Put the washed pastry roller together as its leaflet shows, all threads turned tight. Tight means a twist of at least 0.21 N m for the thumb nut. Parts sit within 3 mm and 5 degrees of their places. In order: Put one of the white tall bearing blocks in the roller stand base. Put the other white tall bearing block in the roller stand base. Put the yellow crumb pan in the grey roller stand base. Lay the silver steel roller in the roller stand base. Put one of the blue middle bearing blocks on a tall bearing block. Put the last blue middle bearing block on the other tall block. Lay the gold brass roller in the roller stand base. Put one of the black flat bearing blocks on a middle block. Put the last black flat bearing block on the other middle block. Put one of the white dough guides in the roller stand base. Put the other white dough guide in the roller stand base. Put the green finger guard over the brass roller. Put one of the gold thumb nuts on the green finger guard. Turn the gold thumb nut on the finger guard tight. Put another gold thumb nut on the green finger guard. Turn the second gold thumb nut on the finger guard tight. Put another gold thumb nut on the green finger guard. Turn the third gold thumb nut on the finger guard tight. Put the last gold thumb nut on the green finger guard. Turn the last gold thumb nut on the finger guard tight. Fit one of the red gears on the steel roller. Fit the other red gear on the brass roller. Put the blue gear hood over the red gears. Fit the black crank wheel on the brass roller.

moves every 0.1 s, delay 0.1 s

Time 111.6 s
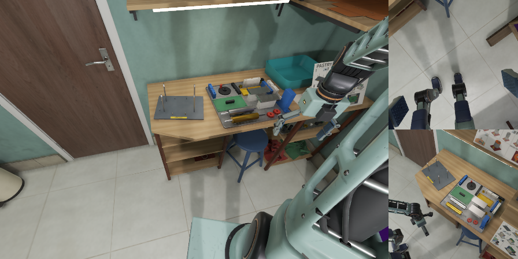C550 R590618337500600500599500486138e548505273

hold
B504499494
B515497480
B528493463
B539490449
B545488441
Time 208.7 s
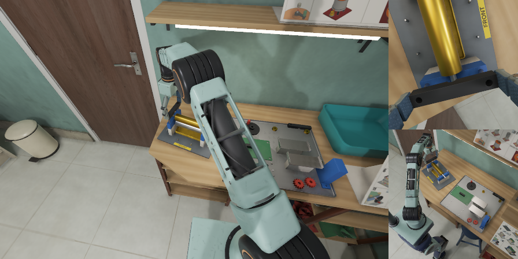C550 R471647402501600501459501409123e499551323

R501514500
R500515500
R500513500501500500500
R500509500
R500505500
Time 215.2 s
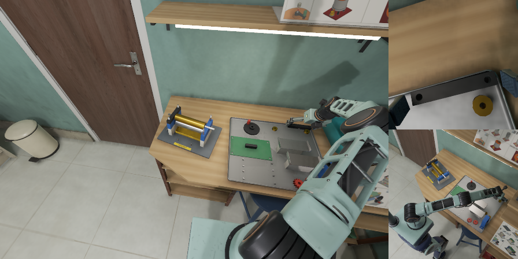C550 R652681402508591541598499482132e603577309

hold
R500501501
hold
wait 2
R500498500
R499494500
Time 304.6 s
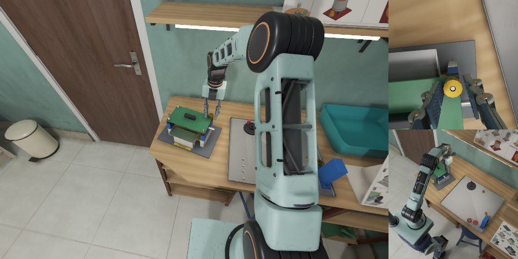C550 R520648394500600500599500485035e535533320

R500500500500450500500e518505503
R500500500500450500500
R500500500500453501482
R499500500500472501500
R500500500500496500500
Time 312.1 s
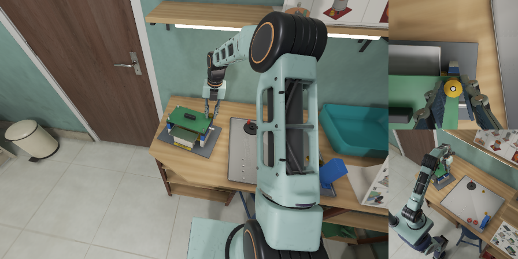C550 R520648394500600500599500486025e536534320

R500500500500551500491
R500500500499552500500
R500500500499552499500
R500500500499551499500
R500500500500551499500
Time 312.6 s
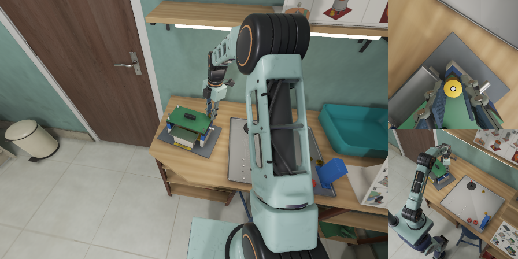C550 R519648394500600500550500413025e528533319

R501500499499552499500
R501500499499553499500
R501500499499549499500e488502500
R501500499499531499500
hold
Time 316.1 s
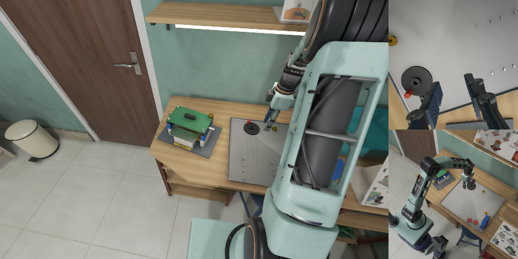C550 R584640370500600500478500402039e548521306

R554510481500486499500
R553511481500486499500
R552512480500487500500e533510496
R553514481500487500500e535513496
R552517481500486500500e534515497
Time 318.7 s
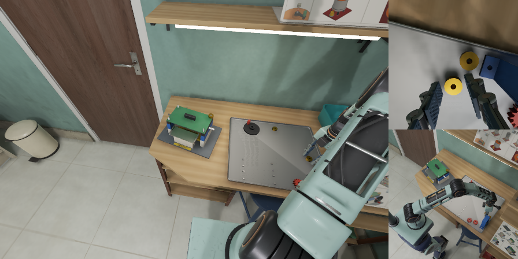C550 R643679350501600500534499406039e592550308

hold
R500500500500499500477
hold
R500500500500500500500
hold
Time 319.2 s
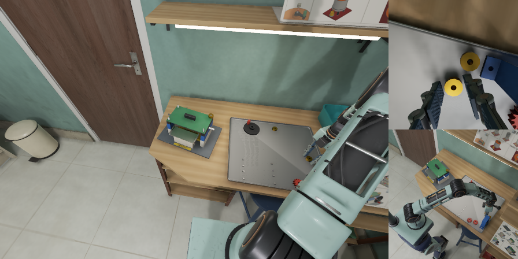C550 R643679350501600500535499406030e592550308

hold
hold
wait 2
R500498500
R500494500
R498485501500498500500
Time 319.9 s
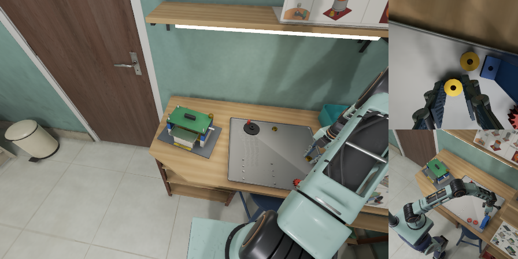C550 R643679350501600500535499406027e592550308

R493477501500494500500
R483470503500488500500
R473466506500482500500
R461467508499477500500
R453471509499473501500
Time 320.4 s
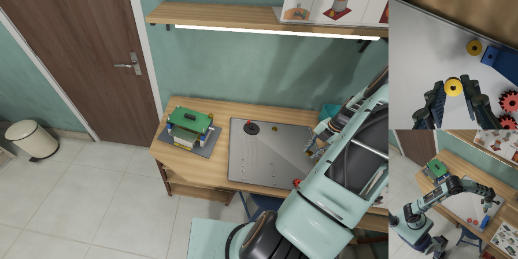C550 R636666352502600501551500414027e586539304

R449476510499473501500
R446479511499472501500
R445482511499472501500
R446483511499473501500
R445484511500472501500
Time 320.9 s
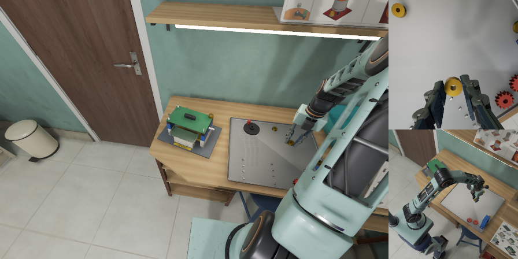C550 R608653357501600500587499451027e572525300

R444485511500472501500
R443486512500472501500
R444487512500473500500
R444488512499473500500
R443488512499472501500
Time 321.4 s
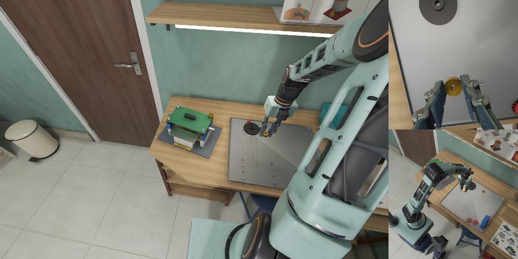C550 R577644364501600500600499501027e560518297

R443490512500472501500
R444491511500473501500e489500503
R443491512500473501500e490502505
R444491513500472501500
R443492512500472501500
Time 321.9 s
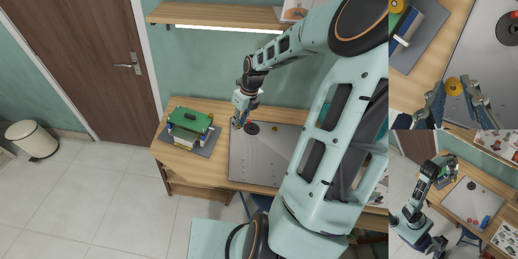C550 R545638370501600500585500552027e552517299

R442493512500473501500
R442494512501473500500
R444495512501472500500
R443495512500472501500
R443497513500473501500
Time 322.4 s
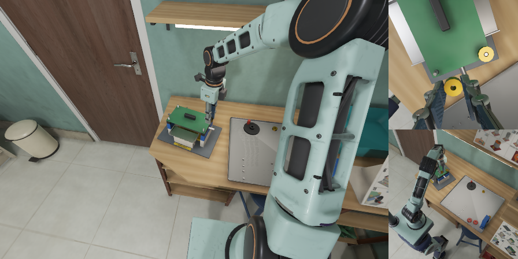C550 R513635377501600500546500589027e544521307

R443499513501473501500
R444500513501473501500
R443503513501472501500
R445507513501473500500
R451511512501476501500
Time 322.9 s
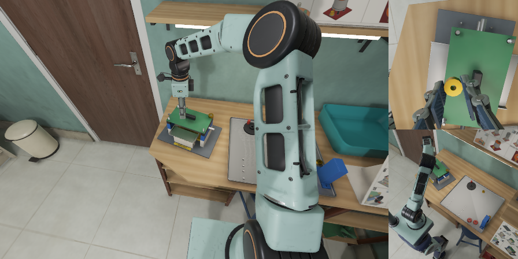C550 R482634384500600500495500600027e531532319

R459513511501479501500
R473511508501485501500
R485508505501491500500
R494504502
R499501501500499501500
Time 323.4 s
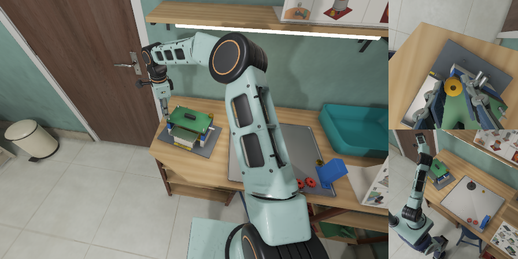C550 R463640389500600500462500592027e519545326

R500500500
hold
R501500500
R504501501
R507501503
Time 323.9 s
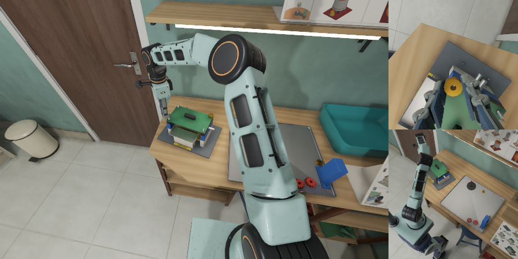C550 R462641389499600500461500592027e520545327

R509504504500500499500
R508506503
R504507502
R502506500501500500500
R500507500
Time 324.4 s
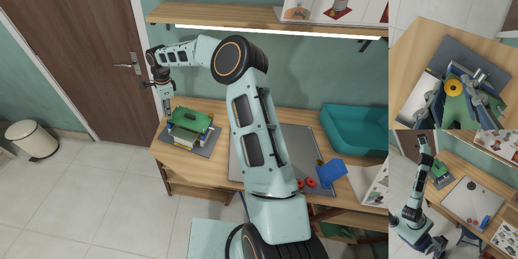C550 R466643391500600500461500592027e521546328

R500507500
R499506500
R500503500
R500502500
hold
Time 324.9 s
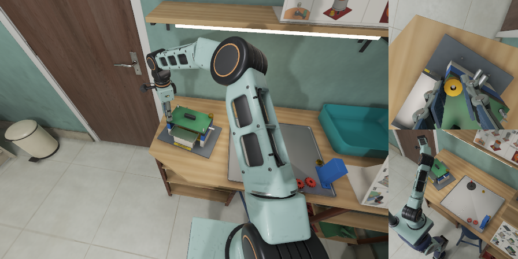C550 R466646391500600501461499592027e521547328

hold
R500502500500522500500e499499500
R500502499500544500500
R500502499500551500500
R500502499499551500500
R500502499499551500500
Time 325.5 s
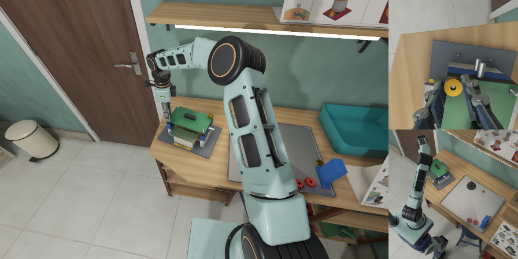C550 R466646391500600501511499599027e519546327

R500502499500551500500
R500502499500552500500
R500502499499552500500
R500502499499552500500
R500502499500551500500
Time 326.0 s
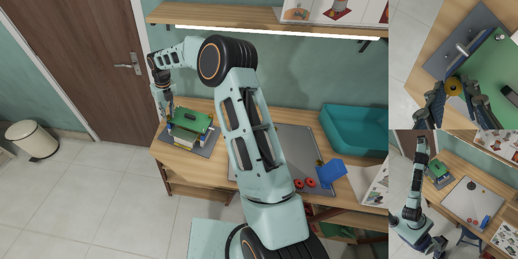C550 R466646391500600501588499547027e512543324

R500502499500551500500
R500502499500551500500
R500502499500552500500e492499496
R500502499500552500500
R501502499499552501500
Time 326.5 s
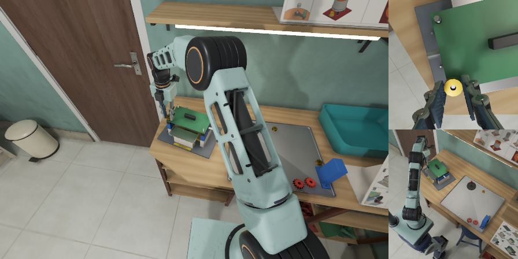C550 R466646391501600501589500454027e507542321

R501503499500552501500
R500503499500552500500
R500503499499551499500
R500503499499551499500
R501503499500551500500
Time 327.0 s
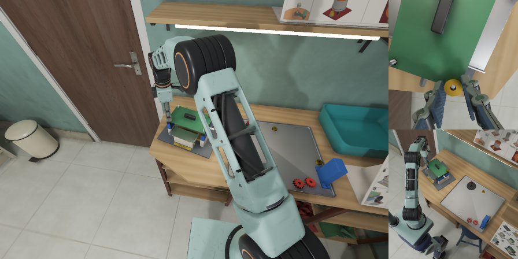C550 R466646391500600501511501401027e501541318

R501503499500552500500
R501503499499552499500
R501503499499552499500
R501503499499548500500
R501503499499529500500
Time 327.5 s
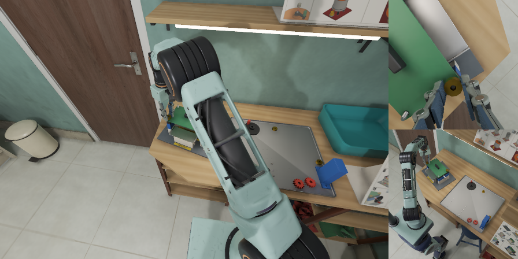C550 R466646391500600501425501434026e494542314

R501503499499511499500
hold
hold
R500500500500500500500
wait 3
R500501500500499500510
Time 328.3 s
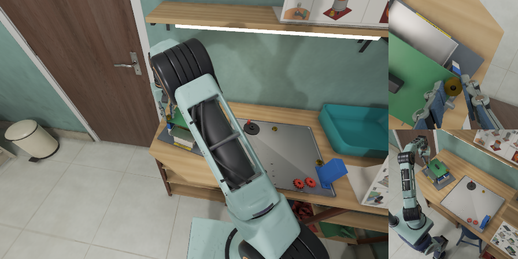C550 R466646391500600501410500456026e493542313

R501502499500494500509e496501499
R501502499500475500500
R500500500500456500500
R500499501500447500500
R500500500500445500500
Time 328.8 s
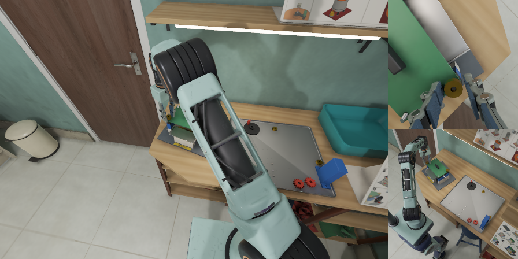C550 R466647391500600501439501420036e494542314

R500500500500445500500
R500500500500445500500
R500500500500446500500
R500500500500445500500
R500500500500445500500
